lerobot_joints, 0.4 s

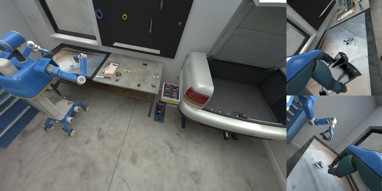R joints 14 51 7 112 104 -78 -44, 483 -228 663, 13 40 -91, 28 87 41, 0, tips 15 37 125, 16 57 126, 7 45 63. L joints 25 47 -3 125 67 -99 1, 477 220 642, -7 6 -100, -73 68 9, 81, tips 15 -1 125, 21 -98 125, 4 -97 125. Torso joints 549. Base. Camera -704 -1362 1705, 62 7 -78, 20 -98 8
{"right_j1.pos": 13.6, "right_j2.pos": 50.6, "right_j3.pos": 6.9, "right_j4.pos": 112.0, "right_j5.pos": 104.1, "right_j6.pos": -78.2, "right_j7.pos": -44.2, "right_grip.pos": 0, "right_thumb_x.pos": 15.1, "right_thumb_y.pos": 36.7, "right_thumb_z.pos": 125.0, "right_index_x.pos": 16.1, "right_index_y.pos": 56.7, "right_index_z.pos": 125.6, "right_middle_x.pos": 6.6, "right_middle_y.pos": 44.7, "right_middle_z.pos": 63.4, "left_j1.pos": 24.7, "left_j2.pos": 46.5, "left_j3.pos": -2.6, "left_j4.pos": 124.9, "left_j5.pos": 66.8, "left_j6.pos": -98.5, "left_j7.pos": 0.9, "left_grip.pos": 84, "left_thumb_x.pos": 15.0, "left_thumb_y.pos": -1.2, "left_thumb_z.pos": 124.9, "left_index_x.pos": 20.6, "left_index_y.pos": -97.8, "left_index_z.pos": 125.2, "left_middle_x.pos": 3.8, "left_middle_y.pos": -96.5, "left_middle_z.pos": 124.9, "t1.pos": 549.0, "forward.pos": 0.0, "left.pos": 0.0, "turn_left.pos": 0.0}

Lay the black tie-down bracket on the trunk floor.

{"right_j1.pos": 13.6, "right_j2.pos": 50.6, "right_j3.pos": 7.0, "right_j4.pos": 112.1, "right_j5.pos": 104.2, "right_j6.pos": -78.2, "right_j7.pos": -44.2, "right_grip.pos": 0, "right_thumb_x.pos": 17.1, "right_thumb_y.pos": 45.7, "right_thumb_z.pos": 122.0, "right_index_x.pos": 17.1, "right_index_y.pos": 49.7, "right_index_z.pos": 123.6, "right_middle_x.pos": 6.6, "right_middle_y.pos": 44.7, "right_middle_z.pos": 63.5, "left_j1.pos": 24.7, "left_j2.pos": 46.5, "left_j3.pos": -2.6, "left_j4.pos": 125.0, "left_j5.pos": 66.9, "left_j6.pos": -98.6, "left_j7.pos": 1.0, "left_grip.pos": 69, "left_thumb_x.pos": 16.9, "left_thumb_y.pos": -41.6, "left_thumb_z.pos": 120.6, "left_index_x.pos": 20.0, "left_index_y.pos": -68.8, "left_index_z.pos": 125.4, "left_middle_x.pos": 4.2, "left_middle_y.pos": -79.7, "left_middle_z.pos": 123.9, "t1.pos": 549.1, "forward.pos": -41.8, "left.pos": -73.2, "turn_left.pos": -0.3}
